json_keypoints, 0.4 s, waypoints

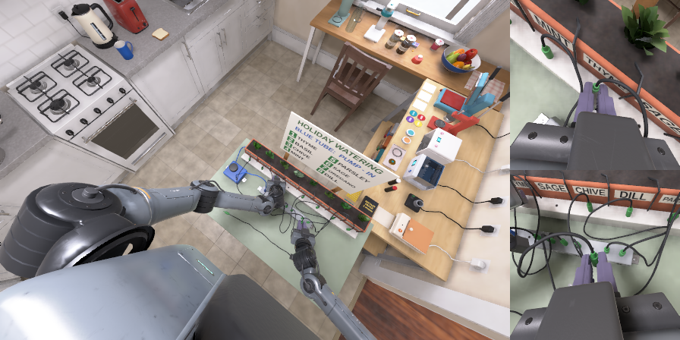R 346 -144 1018, 62 23 -75, 35 -94 0, 11. L 481 95 950, 58 33 -74, 49 -87 0, 9. Base. Camera 202 32 1891, 25 19 -95, 60 -80 0
{"right": {"points": [271.8, -171.2, 1107.3, 341.0, -129.0, 1017.4, 351.9, -158.4, 1017.6]}, "left": {"points": [410.9, 55.0, 1038.9, 487.9, 81.8, 949.6, 473.3, 107.4, 949.6]}, "base": [0.0, 0.0, 0.000]}

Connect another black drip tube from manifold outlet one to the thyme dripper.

{"right": {"points": [271.2, -171.5, 1107.2, 342.3, -134.4, 1017.3, 349.4, -153.5, 1017.4]}, "left": {"points": [409.4, 56.7, 1033.2, 483.6, 86.8, 943.2, 473.5, 104.6, 943.2]}, "base": [0.0, -0.1, 0.000]}
